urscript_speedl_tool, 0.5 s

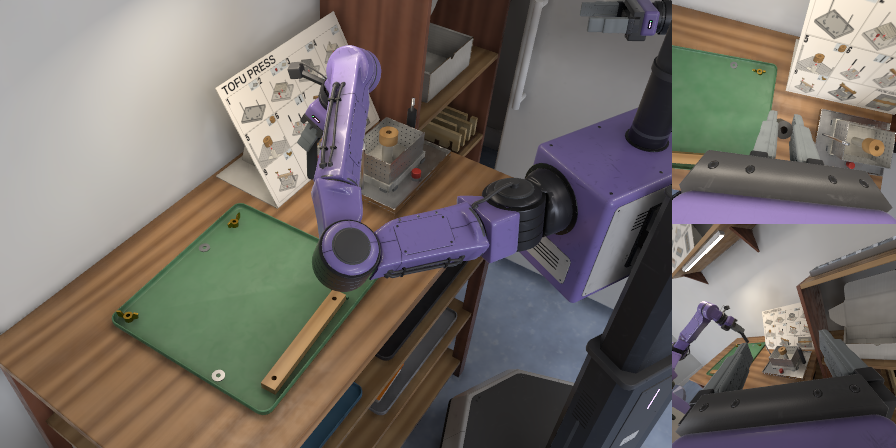R 530 677 1308, -99 7 15, 16 18 97, 94. L -49 805 1060, -39 89 26, 56 0 83, 21. Base. Camera 1055, 0 70 71, 100 0 0

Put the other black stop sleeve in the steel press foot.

speedl(in_tool([0.000, 0.000, 0.000, 0.00, 0.00, 0.00]), a=5) # right
rq_move(0) # right
speedl(in_tool([0.001, 0.222, -0.054, -0.10, -0.01, 0.22]), a=5) # left
rq_move(255) # left
set_base([0.000, 0.000, 0.000])
